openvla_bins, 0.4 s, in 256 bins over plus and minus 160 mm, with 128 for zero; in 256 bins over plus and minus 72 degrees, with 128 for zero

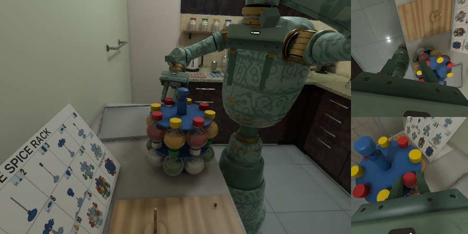R -26 -68 795, -24 90 -38, -96 -16 23, 35. L 163 -81 471, -5 90 43, -93 -20 31, 60. Base. Camera 510, 4 -90 -42

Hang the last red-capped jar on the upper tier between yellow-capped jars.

128 128 129 128 128 128 130 128 128 128 128 128 128 140 128 128 128
